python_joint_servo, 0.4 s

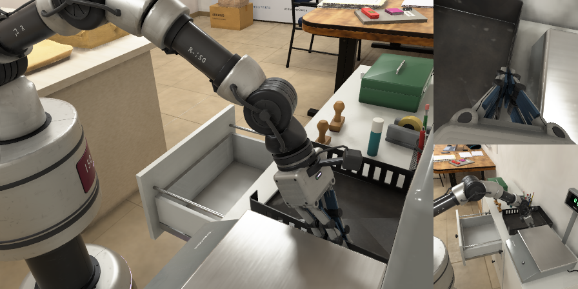R joints 34 62 64 -9 28 -158, 626 -430 856, 34 -32 -89, -75 -66 -4, 3. Torso joints 24. Camera 384 -825 1336, 12 84 -54, 98 -18 -7
arm.servo_j([0.599, 1.077, 1.112, -0.160, 0.482, -2.761])
arm.gripper.move(0.003)
torso.move(0.024)

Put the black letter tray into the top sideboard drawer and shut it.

arm.servo_j([0.545, 0.823, 1.509, -0.382, 0.358, -2.373])
arm.gripper.move(0.000)
